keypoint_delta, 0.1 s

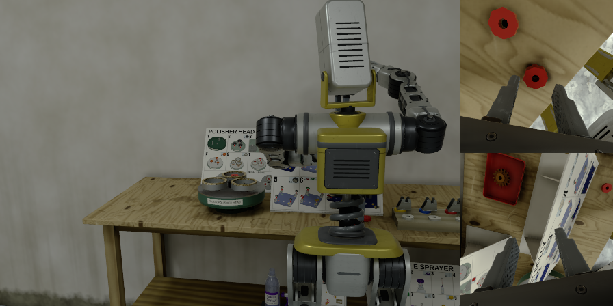R 437 231 1759, 0 100 1, 28 1 -96, 45. L 424 546 1454, 0 100 -1, 16 -1 -99, 41. Base. Camera 594, -1 21 98, 100 3 0

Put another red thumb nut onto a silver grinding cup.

R500500500 L500510501499500500501500500
